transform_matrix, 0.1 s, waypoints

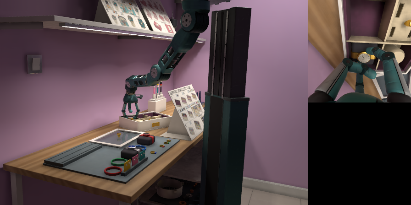R 223 -527 66, -1 0 -100, 14 99 0, 40, tips 0 30 107, 24 14 154, -24 14 154. Base. Camera 783 1263 489, -37 -91 -17, -93 37 2
matrix: -0.990 0.144 -0.007 0.223 0.144 0.990 0.003 -0.527 0.007 0.002 -1.000 0.066; gripper: 0.040; thumb: 0.000 0.030 0.107; index: 0.024 0.014 0.154; middle: -0.024 0.014 0.154
base: 0.000 0.000 0.000

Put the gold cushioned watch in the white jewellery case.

matrix: -0.990 0.138 0.003 0.223 0.138 0.990 0.002 -0.527 -0.003 0.002 -1.000 0.067; gripper: 0.059; index: 0.037 0.021 0.154; middle: -0.037 0.021 0.154
base: 0.000 0.000 0.001
